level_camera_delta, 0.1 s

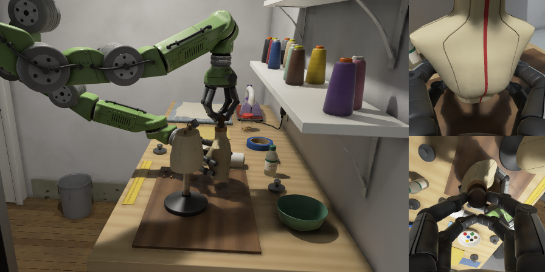R 54 270 968, 2 100 -2, -92 1 -40, 22, tips 19 -18 146, 18 20 147, -18 6 143, -18 -6 143. L 63 415 949, 84 28 -46, -48 -1 -88, 85, tips 18 53 147, 18 -49 146, -18 -46 146, -18 46 147. Base. Camera 1410, 1 33 94, 100 -4 0

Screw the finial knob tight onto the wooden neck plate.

R509500502501559499485t500512496i500484494m500495498r500505498 L500500500500500500485t500461495i501553485m501552482r501449482 B500500500
